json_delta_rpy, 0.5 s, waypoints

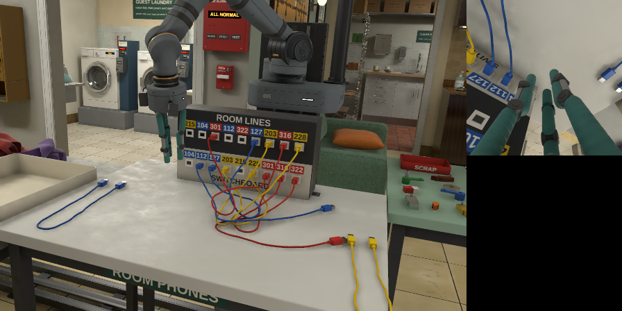R 459 -206 97, -19 -1 -98, 96 -20 -18, 28. Base. Camera 1434 292 396, -92 -30 -26, -32 94 5

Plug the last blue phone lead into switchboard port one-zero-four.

{"arm": {"position": {"x": 77.5, "y": -120.0, "z": -33.1}, "rotation": {"roll": -0.9, "pitch": -1.0, "yaw": -6.5}, "grip": 0.24}, "base": {"forward": 0.0, "left": 0.1, "turn_left": 0.0}}
